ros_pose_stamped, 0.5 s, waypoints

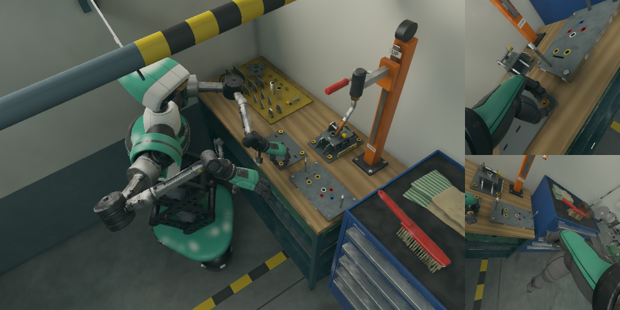R 420 -355 278, 0 0 -100, 100 0 0, 96, tips 15 -12 123, 21 106 124, 4 106 125, -13 107 122, -28 104 102. L 543 -53 30, 8 5 -100, -99 -8 -8, 14, tips 15 -33 123, 24 -63 125, 6 -61 125, -10 -43 55, -22 -42 51. Base. Camera 503 -985 1217, -12 64 -76, 99 1 -15
right_pose: {position: {x: 0.4202, y: -0.3549, z: 0.2777}, orientation: {x: -0.707, y: -0.707, z: 0.000, w: 0.001}}
right_gripper: {position: 0.0960}
right_thumb: {thumb_x: 0.0149, thumb_y: -0.0120, thumb_z: 0.1231}
right_index: {index_x: 0.0211, index_y: 0.1056, index_z: 0.1242}
right_middle: {middle_x: 0.0039, middle_y: 0.1063, middle_z: 0.1253}
right_ring: {ring_x: -0.0126, ring_y: 0.1067, ring_z: 0.1216}
right_little: {little_x: -0.0282, little_y: 0.1043, little_z: 0.1022}
left_pose: {position: {x: 0.5430, y: -0.0534, z: 0.0302}, orientation: {x: -0.735, y: 0.677, z: -0.013, w: 0.045}}
left_gripper: {position: 0.0140}
left_thumb: {thumb_x: 0.0147, thumb_y: -0.0330, thumb_z: 0.1235}
left_index: {index_x: 0.0238, index_y: -0.0626, index_z: 0.1250}
left_middle: {middle_x: 0.0062, middle_y: -0.0613, middle_z: 0.1250}
left_ring: {ring_x: -0.0098, ring_y: -0.0428, ring_z: 0.0555}
left_little: {little_x: -0.0219, little_y: -0.0418, little_z: 0.0505}
base: {forward: 0.0000, left: 0.0000, turn_left: 0.000}

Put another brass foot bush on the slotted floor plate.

right_pose: {position: {x: 0.4202, y: -0.3549, z: 0.2780}, orientation: {x: -0.707, y: -0.707, z: 0.000, w: 0.000}}
left_pose: {position: {x: 0.5441, y: -0.0513, z: 0.0236}, orientation: {x: -0.736, y: 0.677, z: -0.016, w: 0.008}}
left_gripper: {position: 0.0000}
left_thumb: {thumb_x: 0.0146, thumb_y: -0.0450, thumb_z: 0.1196}
left_index: {index_x: 0.0229, index_y: -0.0586, index_z: 0.1239}
left_middle: {middle_x: 0.0059, middle_y: -0.0505, middle_z: 0.1197}
left_ring: {ring_x: -0.0098, ring_y: -0.0422, ring_z: 0.0560}
left_little: {little_x: -0.0212, little_y: -0.0410, little_z: 0.0511}
base: {forward: 0.0003, left: 0.0000, turn_left: -0.001}
